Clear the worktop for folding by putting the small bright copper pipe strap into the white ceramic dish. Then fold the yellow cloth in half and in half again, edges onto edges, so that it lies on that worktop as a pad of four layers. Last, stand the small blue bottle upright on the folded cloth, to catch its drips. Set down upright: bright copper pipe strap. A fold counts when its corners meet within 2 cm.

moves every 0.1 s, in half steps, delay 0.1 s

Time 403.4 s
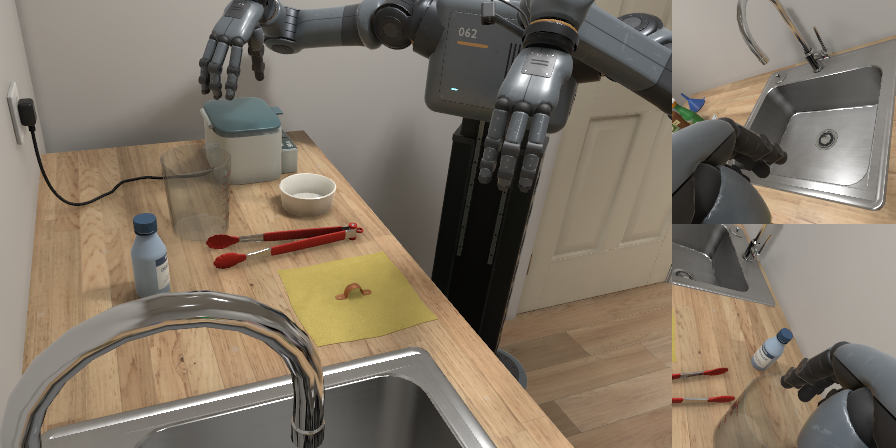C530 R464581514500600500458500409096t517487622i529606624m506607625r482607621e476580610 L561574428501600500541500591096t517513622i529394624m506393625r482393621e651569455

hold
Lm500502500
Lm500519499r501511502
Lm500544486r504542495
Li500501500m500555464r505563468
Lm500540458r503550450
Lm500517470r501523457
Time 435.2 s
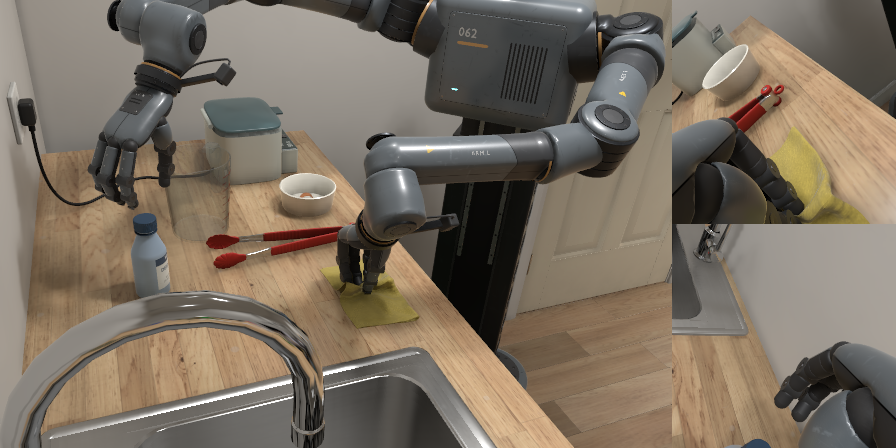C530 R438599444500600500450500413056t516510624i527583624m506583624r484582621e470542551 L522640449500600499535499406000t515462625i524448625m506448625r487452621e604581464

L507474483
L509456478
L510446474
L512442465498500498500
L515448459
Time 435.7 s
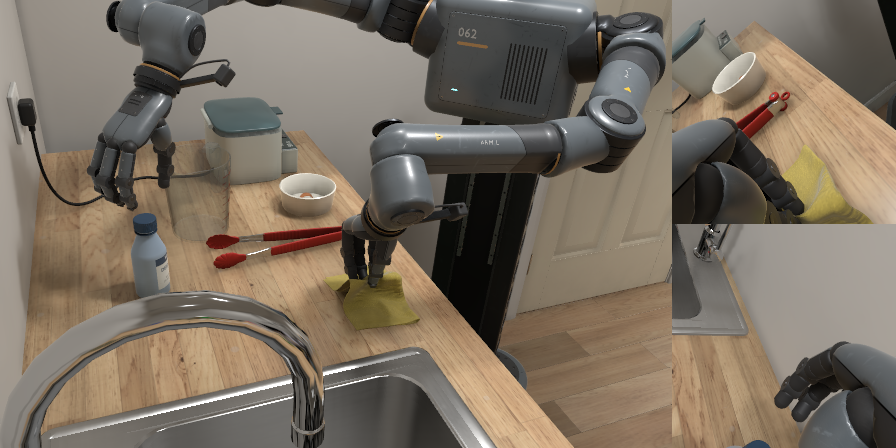C530 R438600444500600501450500413056t516510624i527583624m506583624r484582621e470542551 L524630444500600499535499406000t515462625i524448625m506448625r487452621e605575462

L516452453496500499500
L518458448493500497500
L519458446493500497500
L518460452493500497500
L511472470491500497500
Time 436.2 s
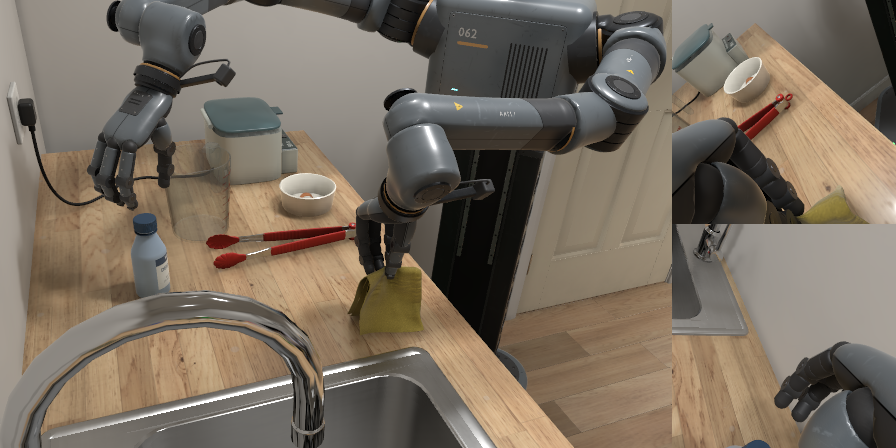C530 R438600444500600501450500413056t516510624i527583624m506583624r484582621e470542551 L529618430502600494535494407000t515462625i524448625m506448625r487452621e601567463

L503490493489500496500
L491514522485500494500
L484532547483500493500e533518488
L481538558481500493500
L480538560481500495500
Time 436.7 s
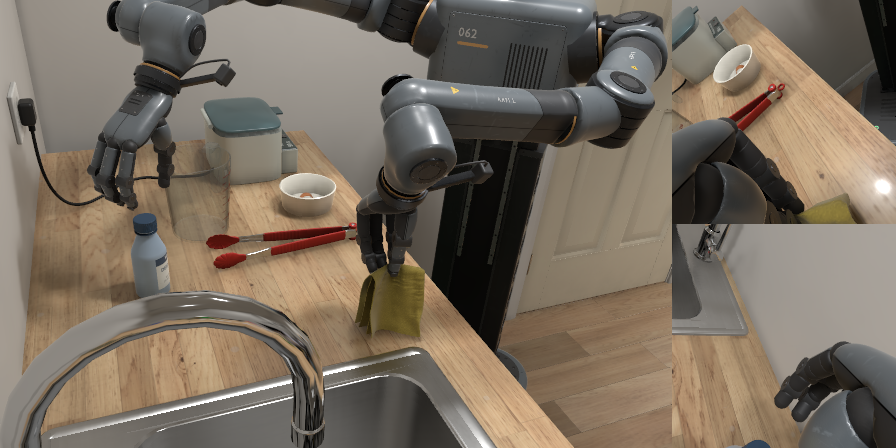C530 R438600444500600501450500413056t516510624i527583624m506583624r484582621e470542551 L528620434508598482534480408000t515462625i524448625m506448625r487452621e606569460

L480538560481500495500
L480540560483500493500
L479538558483500493500
L479538558481500495500
L481538558481502495500
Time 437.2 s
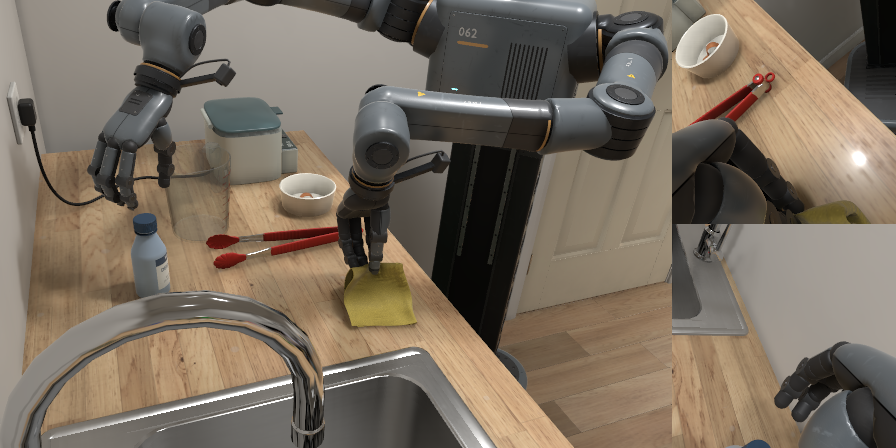C530 R438600444500600501450500413056t516510624i527583624m506583624r484582621e470542551 L522630449514593465532462413000t515462625i524448625m506449625r487452621e605573462

L483536556483502495500
L485530545485500496500
L488524535489500496500e482500511
L493514519493500497500
hold
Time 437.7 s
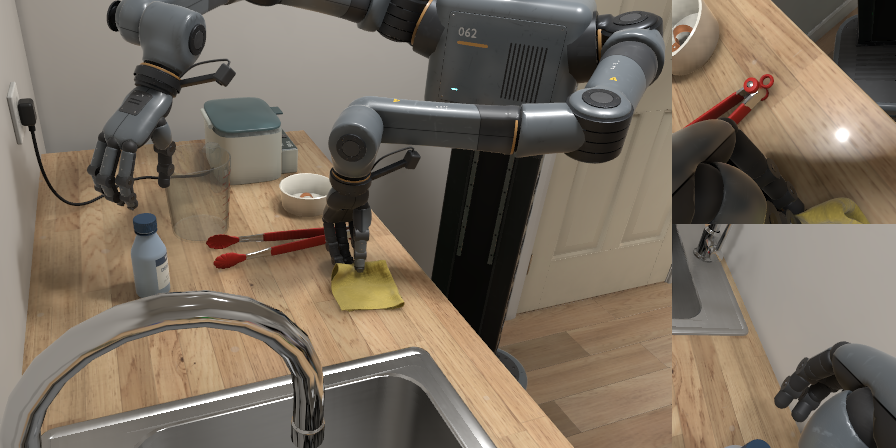C530 R438600444500600501450500413056t516510624i527583624m506583624r484582621e470542551 L518638461518586453530449419000t515462625i524448625m506449625r487452621e600575465

hold
hold
hold
L500498502t506466484i498520491m500511495
Lt504479491i499509496m500501498r499492501
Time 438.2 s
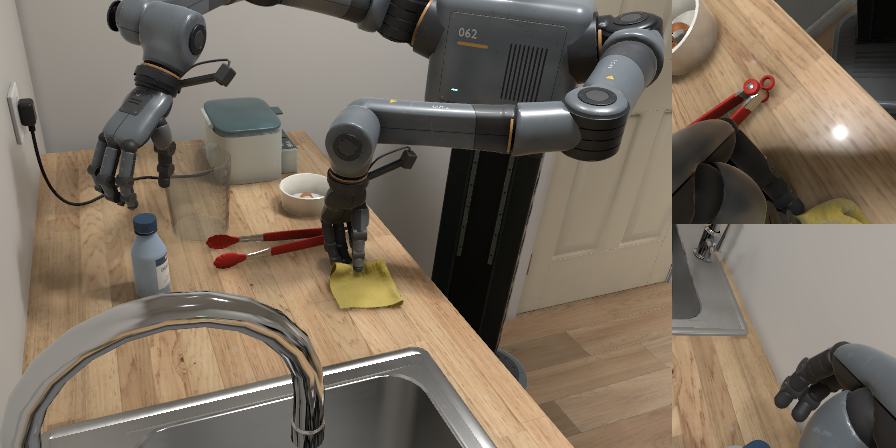C530 R438600444500600501450500413056t516510624i527583624m506583624r484582621e470542551 L518638461518586452530449419000t515462625i524449625m506449625r487452621e600575465

L499496504t502507499i501487501m500486500r498476502
L497492507t502522500i503471500m500474501r497467501
L496484513t502529500m500471500r498477499
L496478513500498502500t500523500i502483499m500482499r499491498
L503464504501482506500t500510499i501492499r500495498
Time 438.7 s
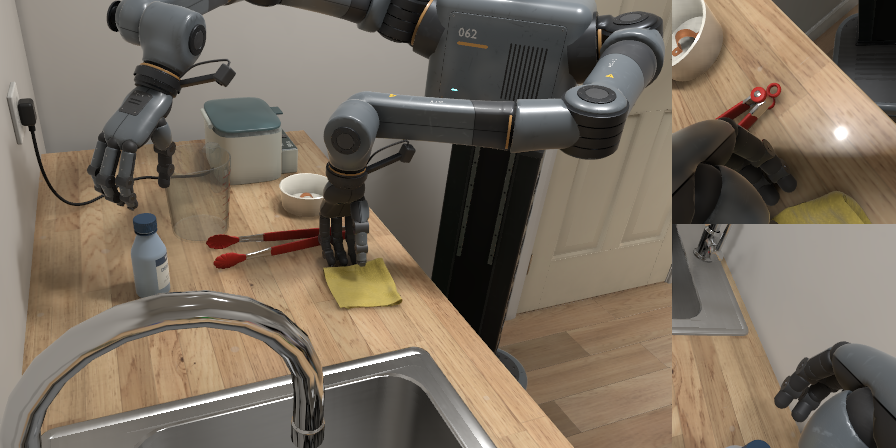C530 R438600444500600501450500413056t516510624i527583624m506583624r484582621e470542551 L517635463518586452531449420049t517486624i526421625m506419625r485421622e600574465

L513452492502466510500
L519442483500456512500t500501500i500498500
L521440480500452514500
L521440480500450514500
L525444478502452514500e551478477
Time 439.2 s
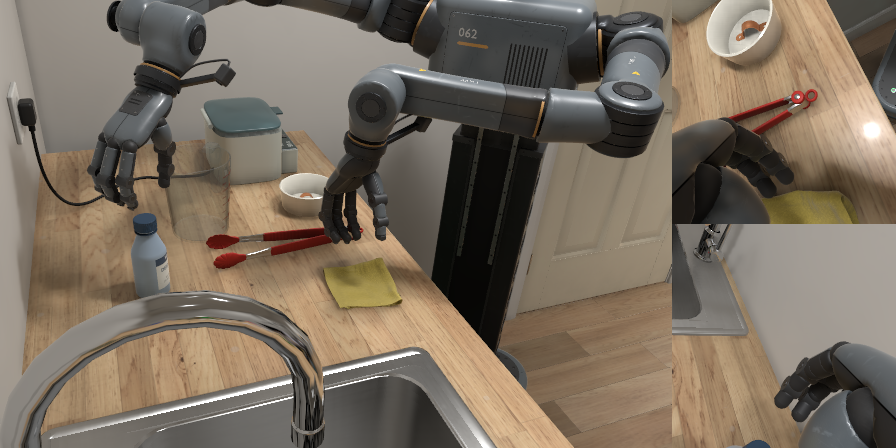C530 R438600444500600501450500413056t516510624i527583624m506583624r484582621e470542551 L522620459525589461565455439055t517490624i527417625m506417625r484417621e611570459

L528446475502452514500e553478479
L532448472500452514500e556488483
L536452472500452514500e554490485
L537452467500452514500
L537454467500452514500
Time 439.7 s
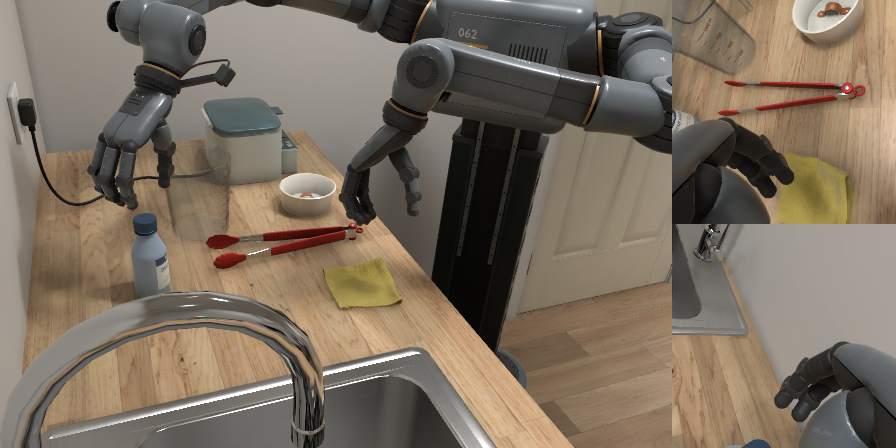C530 R438600444500600501450500413056t516510624i527583624m506583624r484582621e470542551 L531607452528592474590466474055t517490624i527417625m506417625r484417621e626566454

L539456467500452514500
L539456467502452514500
L541458467502452514500
L543462464500450514500
L546468462500450512500
